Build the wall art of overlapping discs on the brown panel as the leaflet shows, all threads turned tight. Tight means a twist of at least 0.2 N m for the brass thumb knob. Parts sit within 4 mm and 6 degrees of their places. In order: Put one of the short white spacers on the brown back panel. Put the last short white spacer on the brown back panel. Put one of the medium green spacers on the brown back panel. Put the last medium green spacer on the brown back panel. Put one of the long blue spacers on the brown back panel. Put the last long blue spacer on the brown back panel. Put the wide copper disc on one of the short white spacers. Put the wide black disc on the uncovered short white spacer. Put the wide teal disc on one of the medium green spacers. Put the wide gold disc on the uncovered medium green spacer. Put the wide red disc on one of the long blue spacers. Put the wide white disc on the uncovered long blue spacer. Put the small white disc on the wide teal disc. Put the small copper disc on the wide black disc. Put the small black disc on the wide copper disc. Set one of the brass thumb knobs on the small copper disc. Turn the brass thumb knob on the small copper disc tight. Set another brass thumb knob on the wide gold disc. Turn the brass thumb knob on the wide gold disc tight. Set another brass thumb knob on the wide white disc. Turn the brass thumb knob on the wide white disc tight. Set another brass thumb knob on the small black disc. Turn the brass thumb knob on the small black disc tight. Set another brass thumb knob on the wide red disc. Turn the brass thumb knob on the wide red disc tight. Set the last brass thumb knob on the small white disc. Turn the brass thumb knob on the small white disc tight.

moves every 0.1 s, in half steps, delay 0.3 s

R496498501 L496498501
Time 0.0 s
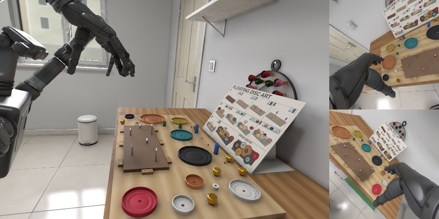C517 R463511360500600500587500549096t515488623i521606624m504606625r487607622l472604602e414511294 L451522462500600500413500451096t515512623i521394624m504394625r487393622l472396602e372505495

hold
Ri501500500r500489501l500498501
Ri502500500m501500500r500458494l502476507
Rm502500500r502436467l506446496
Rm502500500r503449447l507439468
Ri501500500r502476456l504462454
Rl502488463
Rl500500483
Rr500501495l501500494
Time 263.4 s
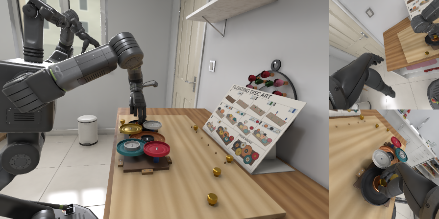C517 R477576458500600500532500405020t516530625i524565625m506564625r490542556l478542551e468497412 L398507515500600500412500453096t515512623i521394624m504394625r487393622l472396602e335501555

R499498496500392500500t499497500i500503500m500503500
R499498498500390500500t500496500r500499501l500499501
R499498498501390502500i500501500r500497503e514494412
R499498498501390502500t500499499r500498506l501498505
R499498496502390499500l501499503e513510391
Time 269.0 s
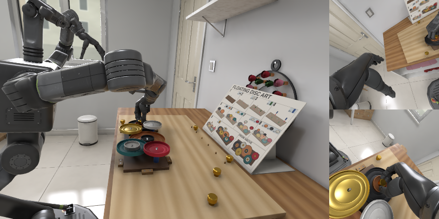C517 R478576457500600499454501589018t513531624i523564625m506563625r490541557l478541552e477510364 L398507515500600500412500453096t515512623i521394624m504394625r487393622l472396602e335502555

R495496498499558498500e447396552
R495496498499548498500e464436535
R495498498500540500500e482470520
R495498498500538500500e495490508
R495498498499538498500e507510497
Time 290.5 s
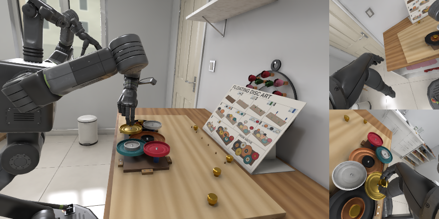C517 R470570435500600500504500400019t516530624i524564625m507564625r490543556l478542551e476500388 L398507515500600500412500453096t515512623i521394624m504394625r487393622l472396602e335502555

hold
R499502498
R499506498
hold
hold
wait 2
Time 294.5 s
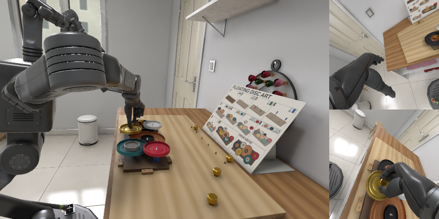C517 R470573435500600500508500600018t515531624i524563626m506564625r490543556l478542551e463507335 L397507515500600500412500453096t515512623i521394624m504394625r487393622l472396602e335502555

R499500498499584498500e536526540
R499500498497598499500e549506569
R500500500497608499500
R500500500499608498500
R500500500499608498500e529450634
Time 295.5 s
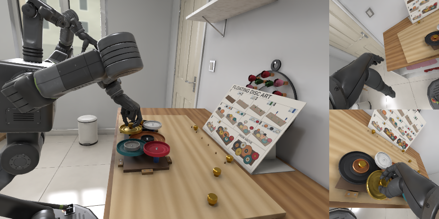C517 R469573435499600500599501483018t515531624i524563626m506564625r490543556l478542551e475502368 L398507515500600500412500453096t515512623i521394624m504394625r487393622l472396602e335502555

R499498498499586498500e474460557
R499498496500546500500
hold
hold
hold
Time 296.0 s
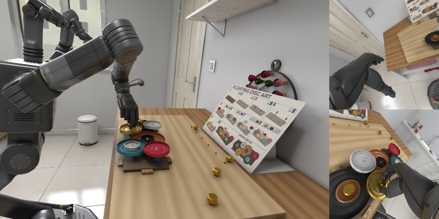C517 R470573435500600500552499414018t515530624i524563626m506564625r490543556l478542551e471492389 L398508515500600500412500453096t515512623i521394624m504394625r487393622l472396602e335502555

R499500496500492500500t502515496i498493498m500494498
R499498496500482500500t501505499i499497499m500498499
R499496496500462500500t500499500i500501500m500501500
R499496496502440499500t499499500e496490472
R501496497502416499500t499498500i500501500m500502500
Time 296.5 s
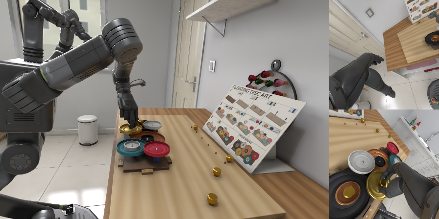C517 R470573435500600500552500415019t516530624i524563626m506563625r490543556l478542551e471491390 L398507515500600500412500453096t515512623i521394624m504394625r487393622l472396602e335502555

R501496497500400500500t499498500i500502500m500503500
R499498496500392500500t499497500i500504500m500504500e499506411
R499498496500390500500i500503500m500502500
R499498496500390500500i500503500m500501500r500499502l500499501
R501498497503390501500i500501500m500501501r500498506l501498505e484550365
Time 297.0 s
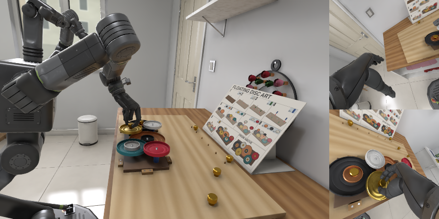C517 R470573435500600500594500465025t516527624i524566626m506566625r490543556l478542551e470490380 L398507515500600500412500453096t515512623i521394624m504394625r487393622l472396602e335502555

R501498497503392501500r500499504l500498504
R501498497502398499500r500497504l501498504
R499498498502406499500r500498504l500499505e470552409
R502498499500416500500
R503498501501420502500
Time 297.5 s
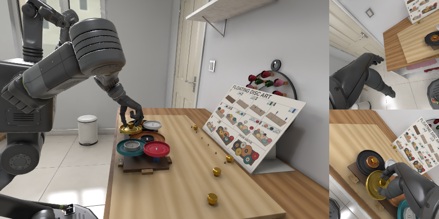C517 R469573435500600499582501557030t515525624i524569626m506569626r490542560l478540555e468499350 L398507514500600500412500453096t515512623i521394624m504394625r487393622l472396602e335502555

R503498501503422501500r500500502e494546468
R502498499503424501500e505556479
R502500499502424499500r500501501e515560494
R502500499500418500500r500501501l501500500e526560512
R502500499500412500500
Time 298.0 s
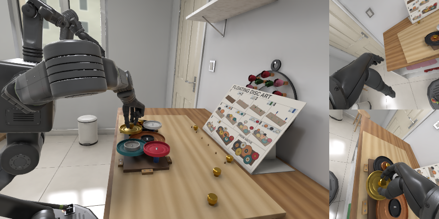C517 R469573435500600500523500597030t515524624i524569626m506569626r490539565l478539559e463510334 L398507515501600500412500453096t515512623i521394624m504394625r487393622l472396602e335502555

R500500500500404500500
R500498500500394500500
R499498503500390500500
R499498503500388500500
R500500500500388500500e540504596
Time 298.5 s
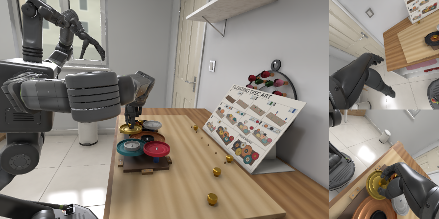C517 R470573434500600499449501586030t515524624i524569626m506569626r490540566l479539559e469521338 L398507514500600500412500453096t515512623i521394624m504394625r487393622l472396602e335501555

R500500500500390500500
R500500500500390500500e525488595
R500498500499388498500e517478598
R499498498499388496500
R497498499499388496500e500456581
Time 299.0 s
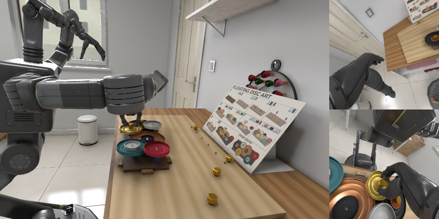C517 R470573435499600501400499506030t515524624i524569626m506569626r490540566l479539559e479524360 L398507515500600500412500453096t515512623i521394624m504394625r487393622l472396602e335502555

R499502498499388496500e489426574
R501500497499390496500e480418567
R499502498499390498500e482442549
R499500498500390500500e485458533
R499500496498414501500
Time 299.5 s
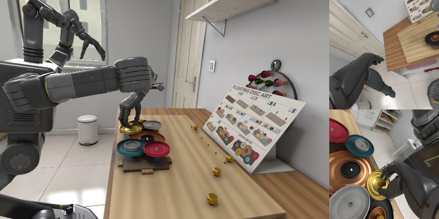C517 R470573435500600501441501420030t515524624i524569626m506569626r490540566l479539559e481514381 L398507515500600500412500453096t515512623i521394624m504394625r487393622l472396602e335502555

R499498496500458500500
hold
hold
hold
Rt500504500i500495500m501496500
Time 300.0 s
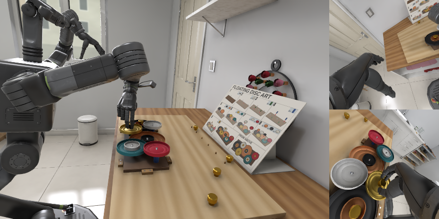C517 R469573435500600500504500400030t515524624i524569626m506569626r490540566l479539559e478505388 L398507515500600500412500453096t515512623i521394624m504394625r487393622l472396602e335501555

R500500500500504500500t500505500i500494500m501494500
R500500500500512500500t500505500i500494500m500494500
R499500498500522500500t500502500i500493500m500494500
R501498497500542500500t500504499i499497499m500497499e499498498
R501500497500564500500t501512497i498494498m500494497r500500498l500500498
R499500498500588500500t503520494i498492497m499492496r500500497e503506480
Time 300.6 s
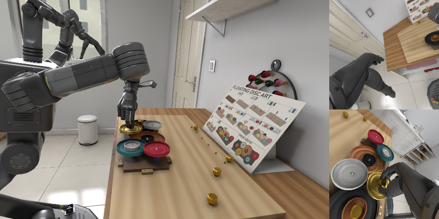C517 R470573435500600500500500400022t515528625i524564626m507565626r490540566l479539559e478506388 L398507515500600500412500453096t515512623i521394624m504394625r487393622l472396602e335501555

R499498498500600500500t504520493i498490496m499490495l501500497
R501498497500608500500t503521493i498489496m499490495r500500497e502506454
R500498496500610500500r500500497l501501497
R500496496502608499500t503520494m500490496e497504429
R500498496502610499500r500500497l500500498
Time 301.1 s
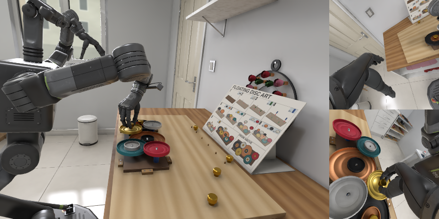C517 R470574435500600500443500418018t515530624i524563626m506563626r490540563l479539557e479507385 L398508515500600500412500453096t515512623i521394624m504394625r487393622l472396602e335502555

R499498496502610499500l500500498e490520405
R499498496500608500500r500501497l500500498
R500498496500608500500
R500498496502610499500
R499498496502610499500r499501498l500501499
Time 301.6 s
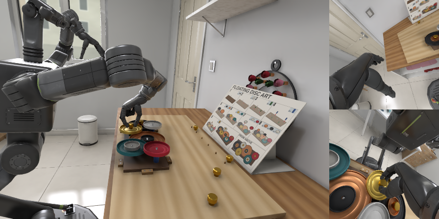C517 R470574435501600500400501501018t514530624i524563625m506563625r490540559l479540554e478509366 L398507515500600500412500453096t515512623i521394624m504394625r487393622l472396602e335502555

R499498496502608499500
R499498496501600497500
R499498496501592497500r500502499l500501499e460480449
R499496496501586497500
R499496498502576499500
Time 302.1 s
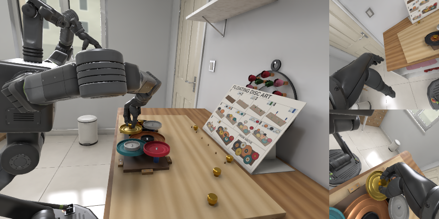C517 R470574435500600499444500583018t514530624i524563625m506563625r490541557l479541552e470512343 L398507515500600500412500453096t515512623i521394624m504394625r487393622l472396602e335502555

R497498499500570500500e484478491
R497498497499568498500e496496500
R497498497499570498500e508516504
R497498499499574498500e521524516
R499498498499580498500e533526532
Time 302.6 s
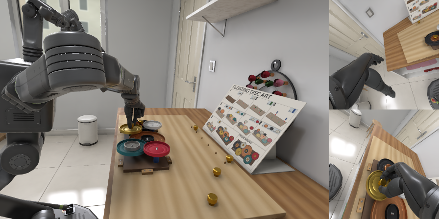C517 R470574435499600500514500599018t515530624i524564625m506563626r490543556l478542551e462506335 L398507515500600500412500453096t515512623i521394624m504394625r487393622l472396602e335502555

R499498498499592498500e544510561
R497498499499602498500
R498498501497608499500
R498498501497608499500e534450632
R499498498500608500500e515448631
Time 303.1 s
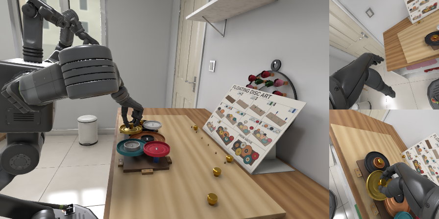C517 R470574435499600500574501567018t515531624i524564626m506563626r490543556l478542551e468511341 L398507515500600500412500453096t515512623i521394624m504394625r487393622l472396602e335501555

R499496498499610498500
R499496498497610499500e498464610
R500498500498610501500e488462594
R499498498500610500500e477456577
R499496498500594500500e477464558
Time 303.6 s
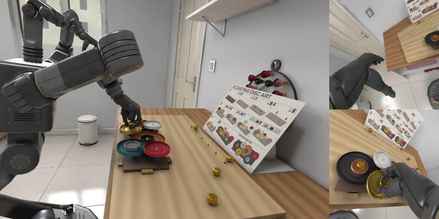C517 R469574435500600501597500478018t516530624i524564625m506563625r490543556l478542551e475500372 L398507515500600500412500453096t515512623i521394624m504394625r487393622l472396602e335501555

R499496498500552500500
R501496497500518500500
hold
hold
R499496498500492500500t502517494i499490497m500491496
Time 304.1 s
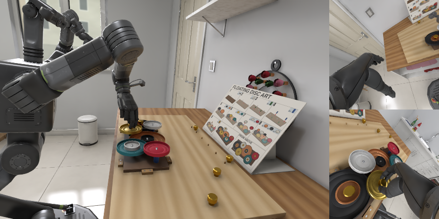C517 R469574435500600500551500414018t515530624i524564625m506563626r490543556l478542551e471492390 L398508515500600500412500453096t515512623i521394624m504394625r487393622l472396602e335502555

R499496498500484500500t501507498i499496499m500496499
R499494498502464499500t500499500i500501500m500501500
R499492498502442499500
R499494498500416500500t500498500i500501500m500502500e497490452
R499496496500400500500t500498500i500502500m500502500
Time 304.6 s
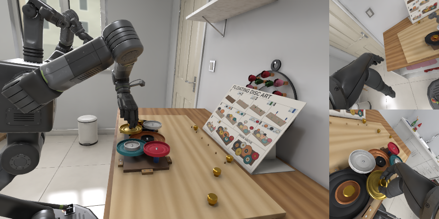C517 R470574435500600500554500416019t515530624i524563626m506563626r490543556l478542551e471492389 L398507515500600500412500453096t515512623i521394624m504394625r487393622l472396602e335502555

R499498496500390500500t500496500i500504500m500505500e497504412
R499498496500390500500i500504500r500499502l500499501
R500498496500390500500r500498506l501498505
R500500496501390502500r500498504l500498504e484548365
R501500497501392502500r500498506
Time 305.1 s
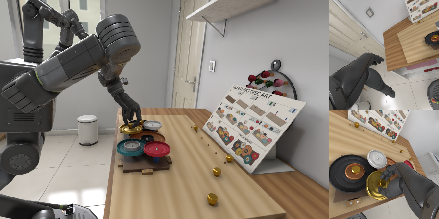C517 R469573435500600500597500474026t515526624i524567626m506567626r490543556l478542551e471491375 L398507515500600500412500453096t515512623i521394624m504394625r487393622l472396602e335502555

R499498498502398499500r500499505l501499503
R499498498502406499500l501499503e470554409
R501500497503412501500
R502498499501418502500r500500501l500500502
R502498499501422502500r500500501e494544468
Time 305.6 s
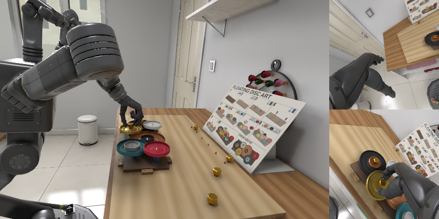C517 R469573435500600499577501564031t515524624i524570626m506570626r490540563l478539556e467503344 L398507514500600500412500453096t515512623i521394624m504394625r487393622l472396602e335502555

R503498501501422502500e508552486
R502500499501420502500e516558498
R502500499500416500500e526558514
R502500499502410499500
R502500499501402502500
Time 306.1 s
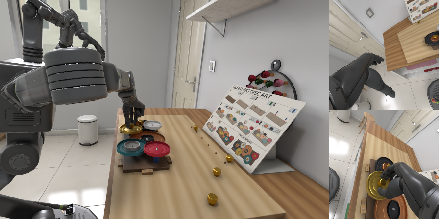C517 R469573435500600499515501599031t515524624i524570626m506570626r490540566l479539559e464514334 L398507514500600500412500453096t515512623i521394624m504394625r487393622l472396602e335502555

R501498502500394500500
R499498503500390500500
R499498503500388500500
R500500500500388500500e538500597
R500500500500388500500
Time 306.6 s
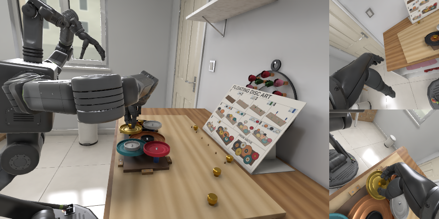C517 R470573434500600499438501578031t515524624i524570626m506570626r490540566l479539559e472523343 L398507514500600500412500453096t515512623i521394624m504394625r487393622l472396602e335502555

R500498500500388500500e523484596
R500500500499388498500
R500498500499390496500e509476586
R498500501499390496500e498450582
R499500498499388496500e485414576
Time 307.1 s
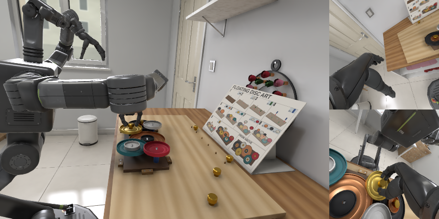C517 R470573435499600501400499491031t515524624i524570626m506570626r490540566l479539559e481524366 L398507515500600500412500453096t515512623i521394624m504394625r487393622l472396602e335502555

R499502496499388498500e480420561
R499500496499390498500e481442547
R499500498499392498500e485460529
R501496497500424500500e487466516
hold
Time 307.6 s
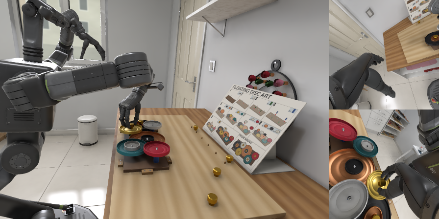C517 R470573435500600501452501412031t515524624i524570626m506570626r490540566l479539559e479510385 L398507515500600500412500453096t515512623i521394624m504394625r487393622l472396602e335501555

R501498497500494500500
hold
R499500498
Rt500505500i500494500m500494500
R499500498500502500500
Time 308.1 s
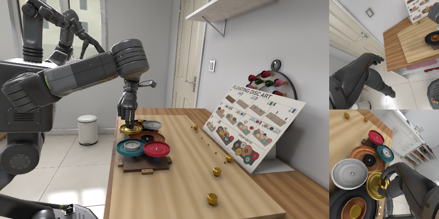C517 R470573435500600500504500400031t515524624i524570626m506570626r490540566l479539559e477504389 L398507515500600500412500453096t515512623i521394624m504394625r487393622l472396602e335502555

R499500498500506500500t500505500i500493500m500493500
R499500498500514500500t500505500i500493500m500493499
R499500498500528500500t500502499i500497499m500497499
R499500498500548500500t501510497i499495498m500495497r500500498l500501499
R501500497500570500500t502518495i498492497m500492496r500500497l501501498e502504489
R501498497500590500500t502521494i498490497m499490496l501501497
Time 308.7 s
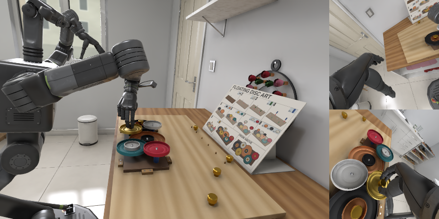C517 R470573435500600500499500400021t515528625i524564626m506564626r490540566l479539559e477504389 L398507515500600500412500453096t515512623i521394624m504394625r487393622l472396602e335502555

R501498497502604499500i498490497r500500497e503506463
R500498496502610499500t503520494i498489497m499489496r500500497l500500498
R500498496500610500500r500500497l500500498e500504436
R499498496500610500500r500500497l500500498
R499498498502610499500e497524412
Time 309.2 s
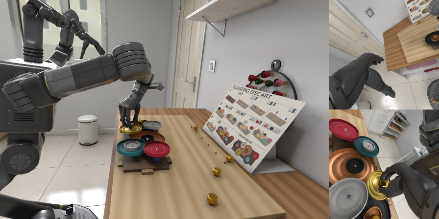C517 R470573435500600500439500421018t514530624i524563626m506563626r490540563l479540556e478506384 L398507515500600500412500453096t515512623i521394624m504394625r487393622l472396602e335502555

R499498496502608499500t504520493i498489496r500501497l500501498
R500498496503608501500
R500498496500610500500
R500498496500610500500r500501498l500501498
R499498496501610497500
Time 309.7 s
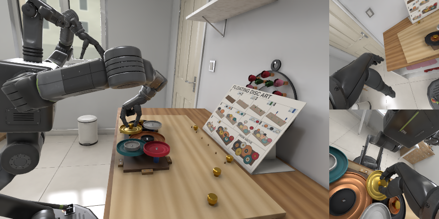C517 R470573435501600500400501507018t514529624i524562626m506563626r490540559l479540553e477510365 L398507515500600500412500453096t515512623i521394624m504394625r487393622l472396602e335501555

R499498496501606497500e454490421
R499498496502598499500r499502499
R499498496502590499500
R499498496499580498500e467462474
R499498496499572498500
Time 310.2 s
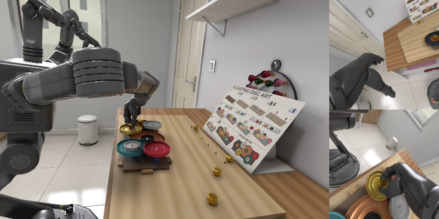C517 R470574435500600499449501586018t515530624i524563626m506563626r490542556l478542551e469511342 L398507515500600500412500453096t515512623i521394624m504394625r487393622l472396602e335502555

R497498497499566498500e485476495
R497498497497568499500e500504494
R499498496497570499500e512520504
R499498498499572498500e521522516
R499498498499580498500e533522537
